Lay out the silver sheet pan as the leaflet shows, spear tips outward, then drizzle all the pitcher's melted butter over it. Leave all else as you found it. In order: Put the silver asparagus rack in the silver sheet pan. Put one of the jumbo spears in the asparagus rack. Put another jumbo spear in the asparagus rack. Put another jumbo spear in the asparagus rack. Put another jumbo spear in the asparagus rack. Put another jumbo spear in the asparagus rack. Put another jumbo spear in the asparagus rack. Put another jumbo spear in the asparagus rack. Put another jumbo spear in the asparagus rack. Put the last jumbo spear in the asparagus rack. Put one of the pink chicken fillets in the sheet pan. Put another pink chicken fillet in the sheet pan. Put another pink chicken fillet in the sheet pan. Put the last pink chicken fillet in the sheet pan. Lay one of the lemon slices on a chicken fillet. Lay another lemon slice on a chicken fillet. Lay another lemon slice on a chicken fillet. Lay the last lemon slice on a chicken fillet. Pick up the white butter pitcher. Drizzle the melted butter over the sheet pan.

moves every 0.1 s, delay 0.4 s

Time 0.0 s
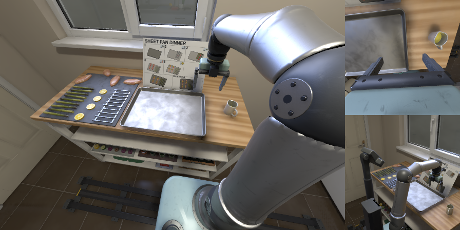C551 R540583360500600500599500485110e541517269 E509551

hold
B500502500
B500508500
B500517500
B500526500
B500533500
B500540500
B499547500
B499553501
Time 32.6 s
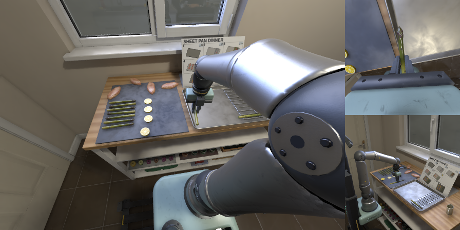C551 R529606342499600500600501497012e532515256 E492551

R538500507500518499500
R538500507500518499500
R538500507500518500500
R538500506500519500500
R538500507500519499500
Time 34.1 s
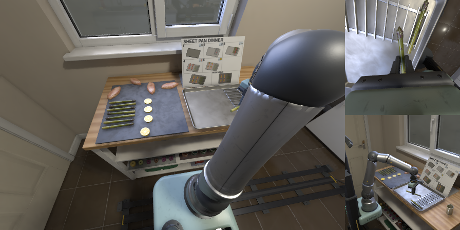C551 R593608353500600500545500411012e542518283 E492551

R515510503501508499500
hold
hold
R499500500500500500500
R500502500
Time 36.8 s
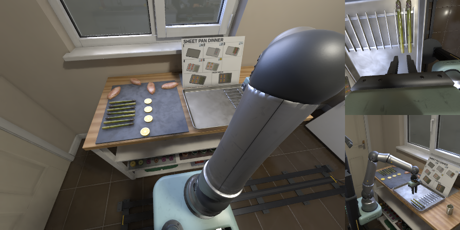C551 R589605353501600500515500401022e540518282 E492551

R446500492
R446500493
R447500493
R446500493
R446500493
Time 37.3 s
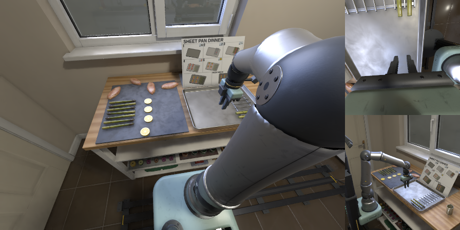C551 R560605349501600500516500401022e535515267 E492551

R446500493
R446500492
R446500492500499501500
R447500493
R447500493
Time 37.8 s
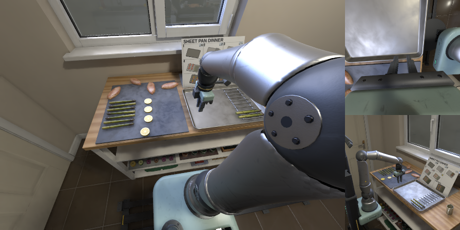C551 R530605345501600500516500401022e533515260 E492551

R447500493
R446500493
R446500493
R446500493500499500500
R446500493
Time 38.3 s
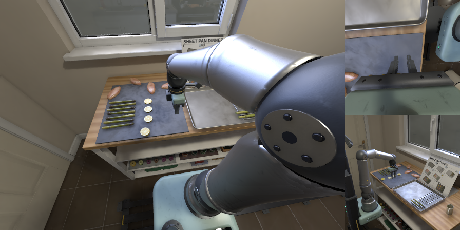C551 R500604341500600500517500401022e531515261 E492551

R447500493
R447500492
R446501492
R446502493
R446503493
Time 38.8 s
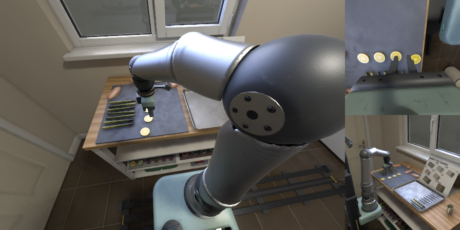C551 R470604337501600500518500402022e524516271 E492551

R448506493500499501500
R456510494
R467511496
R482507497
R494502499
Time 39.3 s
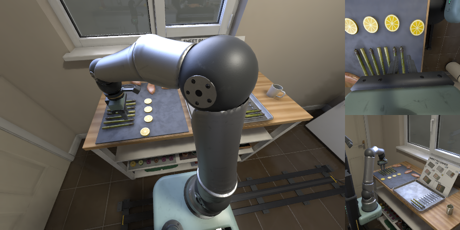C551 R441605333501600500518500402022e512520284 E492551

hold
hold
R506514502
R509527502e502502507
R507529502
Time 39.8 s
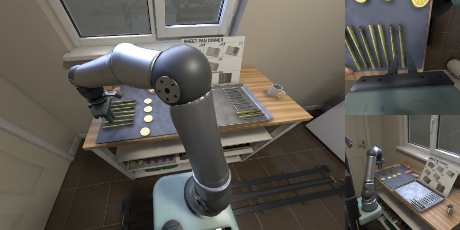C551 R426609330500600500518500402022e503525290 E492551

R503524501
R500517500
R500511500
R500505500
hold
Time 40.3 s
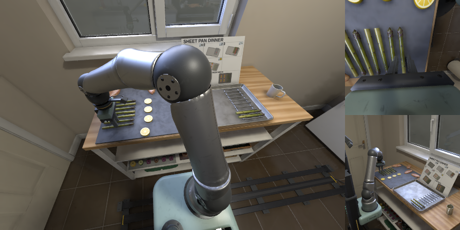C551 R428618331500600500518500402022e503526292 E492551

hold
R500500500500501500495
hold
R500500499500500500495
hold
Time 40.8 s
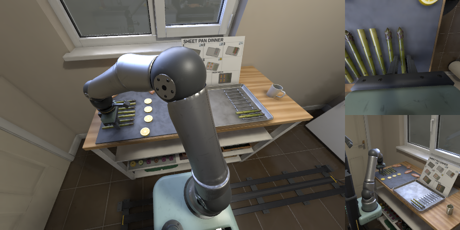C551 R428623331500600500518500402022e502527294 E492551

R500500500500500500496
hold
R500500500500500500496
hold
hold
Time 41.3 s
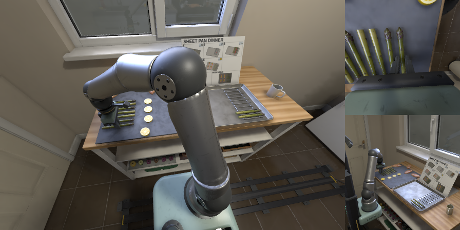C551 R428623331500600500518500402013e502527294 E492551

R502482500
R506465501
R520462504
R535469507
R546480508
R551490508
R553497509
